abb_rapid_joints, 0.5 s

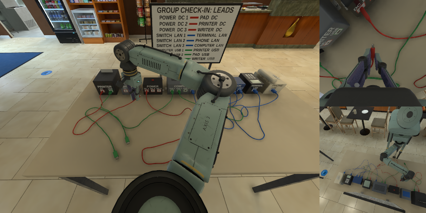R joints 36 103 -80 99 103 -97 103, 716 131 878, 3 -1 -100, -61 -79 -1, 9. Torso joints 565. Base. Head 0 46. Camera 236 0 1295, 70 0 -72, 0 -100 0
MoveAbsJ [35.8,103.1,-80.4,99.3,102.6,-97.0,102.8], vmax, fine, tool0;
g_MoveTo 9.3;
Set_torso [564.5];
Set_base [0.0,0.0,0.0];
Set_head [-0.1,45.9];

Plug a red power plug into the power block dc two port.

MoveAbsJ [43.6,98.0,-79.4,96.3,97.7,-98.8,54.1], vmax, fine, tool0;
g_MoveTo 0.0;
Set_torso [563.7];
Set_base [0.0,-0.2,0.0];
Set_head [0.0,45.9];
